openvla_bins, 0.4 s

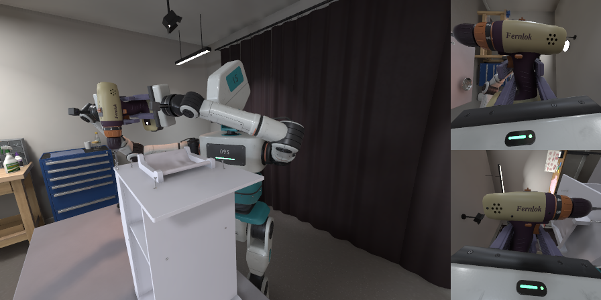R -306 -132 617, 87 6 -48, 9 96 28, 60. L -330 -152 665, -90 -8 43, -9 -93 -36, 47. Base. Camera 703, -3 -98 -22

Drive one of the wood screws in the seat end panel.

128 132 129 129 128 126 180 128 132 129 128 128 127 74 128 128 128
